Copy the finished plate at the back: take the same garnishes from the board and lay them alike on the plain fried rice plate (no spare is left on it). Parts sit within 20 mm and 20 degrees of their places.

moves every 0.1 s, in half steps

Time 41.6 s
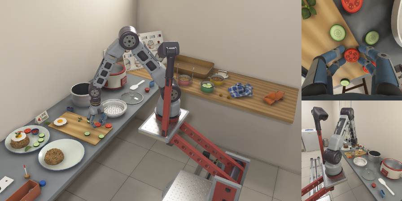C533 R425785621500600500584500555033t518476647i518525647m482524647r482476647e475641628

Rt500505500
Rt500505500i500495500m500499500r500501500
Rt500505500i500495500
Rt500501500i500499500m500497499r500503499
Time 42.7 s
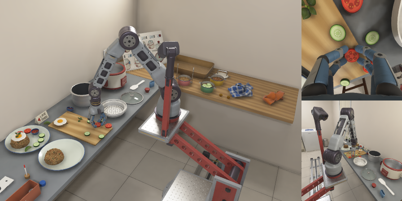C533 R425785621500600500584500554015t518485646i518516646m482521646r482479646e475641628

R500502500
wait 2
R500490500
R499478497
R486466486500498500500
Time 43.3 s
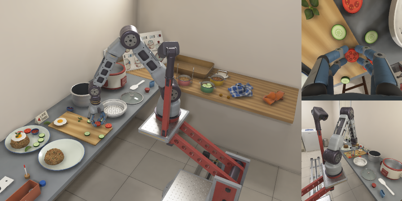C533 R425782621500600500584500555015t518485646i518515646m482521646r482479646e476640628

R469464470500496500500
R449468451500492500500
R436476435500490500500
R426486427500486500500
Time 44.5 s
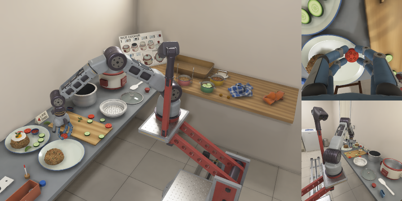C533 R380776578500600500565500576014t518485646i518515646m482521646r482480646e458663608

R432514434497488501500
R441522444498490499500
R453526455499494502500
R469532470
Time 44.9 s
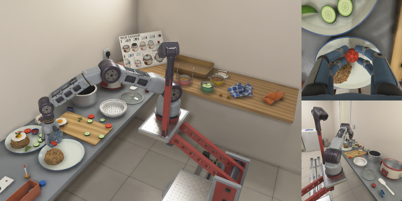C533 R369781567500600500560500580014t518485646i518515646m482521646r482480646e450679601

R485534483
R493530495
R498520499
R499510502
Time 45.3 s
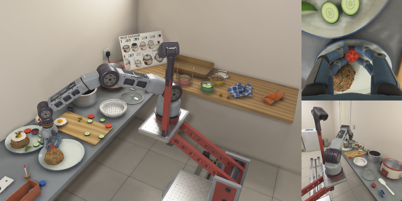C533 R368786565500600500560500580014t518485646i518515646m482521646r482480646e448685599

hold
R500500500
hold
Ri500499500m500495499r500505499
R500502500t500501500i500499500m500498500r500502500
Rt500499500i500501500m500501500r500499500
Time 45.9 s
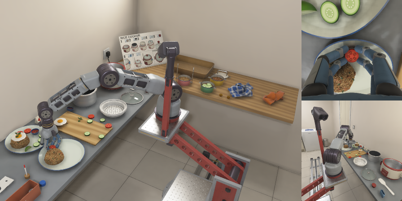C533 R368786565500600500560500580014t518485646i518515646m482521647r482479647e447685599

hold
R500498500t500498500i500502500m500501500r500499500
R500494500m500501500r500499500
R500492500t500497500i500503500m500503500r500497500
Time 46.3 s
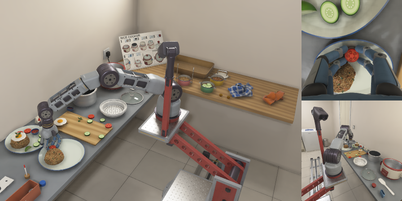C533 R368786565500600500560500580017t518483646i518517646m482523647r482478647e448685599

R500484500t500493500i500507500m500505500r500495500
R504474501500498500500m500504500r500496500
R516464513500494500500m500501500r500499500
R536462528501488498500m500499500r500501500
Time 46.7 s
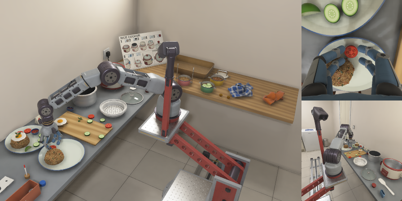C533 R369781566500600500559500581030t518477646i518523646m482527647r482474647e449680600

R558468543500474500500t500499501i500501501m500498500r500502500
R575478554500458500500
R584488560500448500500i500501500
R584494560500444500500
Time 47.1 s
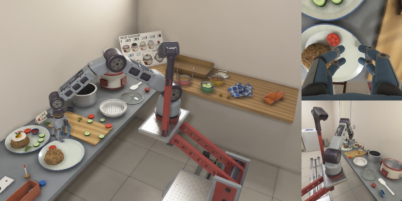C533 R383776577500600500535501594033t518476647i518524647m482525647r482475647e458663606

R582498559500442500500
R583498562501442498500
R584500560503442499500
R582500559502442501500
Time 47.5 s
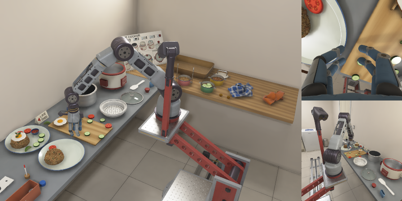C533 R399776588500600499499501600033t518476647i518525646m482525647r482476647e468650613

R582500559500442500500
R583500562501442498500
R584502560501442498500
R582502559500442500500
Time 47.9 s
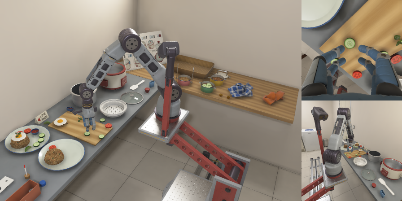C533 R418776602500600500453500588033t518476647i518525646m482525647r482476647e478641620

R582502559500444500500
R581504561503446499500
R575508554503458499500
R564508545500472500500
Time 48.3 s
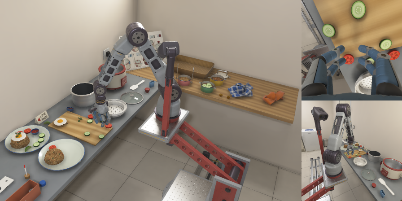C533 R435776614500600500424500565033t518476647i518525646m482525647r482476647e486634626

R545510533500486500500
R528510522
hold
R504502501
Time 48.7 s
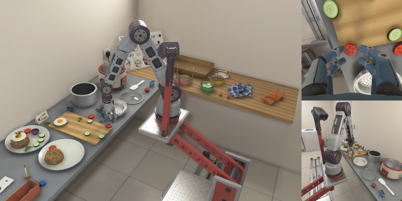C533 R442778619500600500420500560033t518476647i518525646m482525647r482476647e489633628

hold
hold
R500512496
R501522492
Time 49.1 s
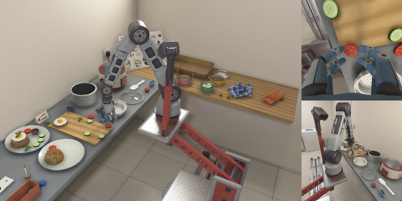C533 R442780619500600500420500560033t518476647i518525646m482525647r482476647e488633628

R501528492
R500526496
R500522500
R500514500
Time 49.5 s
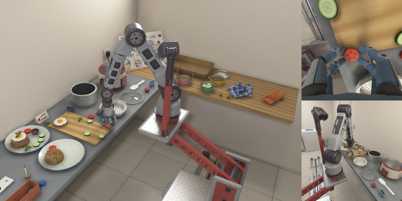C533 R442785618500600500420500560033t518476647i518525646m482525647r482476647e483636626

hold
hold
hold
Rt500504500i500497501m500496500r500504500
Rt500505500i500496501m500495500r500505500
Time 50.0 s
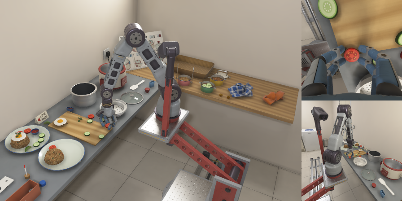C533 R442785618500600500420500560032t518476647i518524646m482524647r482476647e483636626

Rt500506500i500495500m500495500r500506500
R500502500t500506500i500495500m500495500r500506500
Rt500501500i500494500m500499500r500501500
Rt500501499i500499499m500498499r500502499
Rt500505498i500495498m500492497r500507497
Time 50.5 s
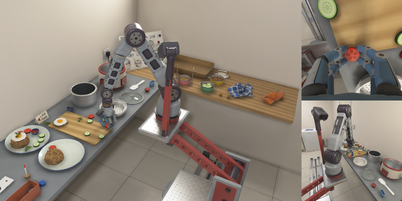C533 R442785618500600500420500560023t518481647i518520647m482521647r482480647e483636626

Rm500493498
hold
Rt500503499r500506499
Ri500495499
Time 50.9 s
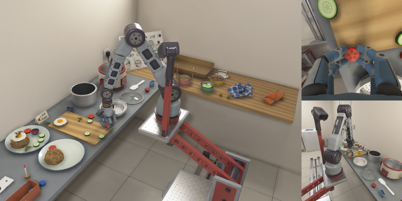C533 R442785618500600500420500560021t518483646i518520646m482520647r482482646e483636626

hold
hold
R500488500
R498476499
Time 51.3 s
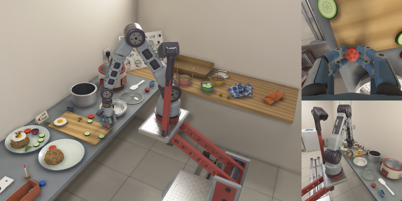C533 R442784618500600500420500560020t518483646i518519646m482520647r482482647e483636626

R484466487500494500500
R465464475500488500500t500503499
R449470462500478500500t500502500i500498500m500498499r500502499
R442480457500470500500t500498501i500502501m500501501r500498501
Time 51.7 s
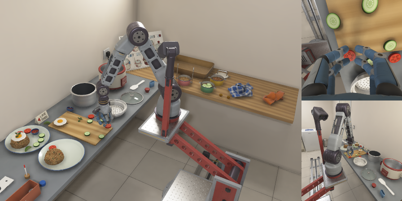C533 R436777613500600500415500553013t518486645i518515645m482514645r482487645e486635625

R460490471500478500500t500498501i500500501m500500501r500500501
Rt500501500i500497500m500497500r500503500
R500500500t500500501i500499501m500500501r500498501
R500500500500500500500t500498501i500502501m500502501r500496501
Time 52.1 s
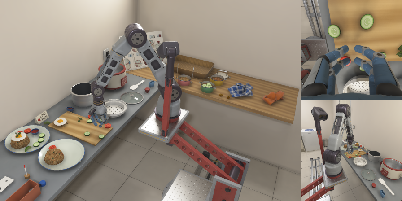C533 R431776610500600500410500544013t518486646i518514646m482514646r482488646e484636624

R507500505500496500500t500494501i500506501m500507501r500492501
R518502514500492500500t500492500i500509500m500509500r500491500
R533506524500486500500t500493500m500508500r500492500
R542508530500478500500
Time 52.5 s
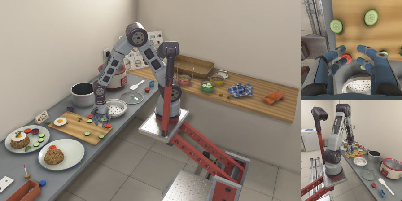C533 R434777612500600500408500539029t518477647i518522647m482522647r482478647e486635625

R538508528500480500500
R529508520500488500500i500501500
R515504510500494500500
R507502505
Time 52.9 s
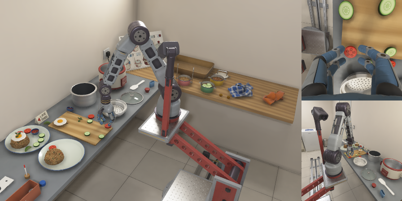C533 R441778617500600500404500529032t518476647i518524647m482524647r482476647e488633627

hold
hold
R503510503
R506522507
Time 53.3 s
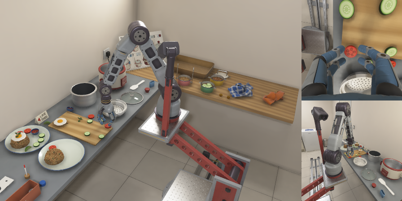C533 R441779617500600500404500529032t518476647i518524647m482524647r482476647e487634627

R506530507
R504528501
R500522500
R500512500
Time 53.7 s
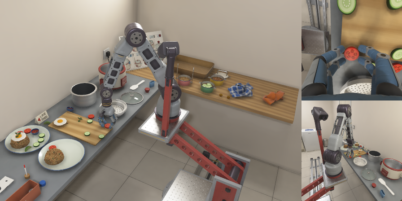C533 R442784618500600500404500529032t518476647i518524647m482524647r482475647e483636626

R500506500
hold
hold
Rt500504500i500496500m500496500r500504500
Rt500506500i500495500m500494500r500506500
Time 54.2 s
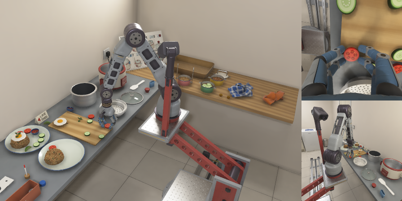C533 R442785618500600500404500529029t518478647i518523647m482523647r482477647e482636626

Ri500495500
Rt500506500i500495500m500494500r500506500
Rt500502499i500498499m500497499r500503499
Rt500504498i500494498m500493497r500507497
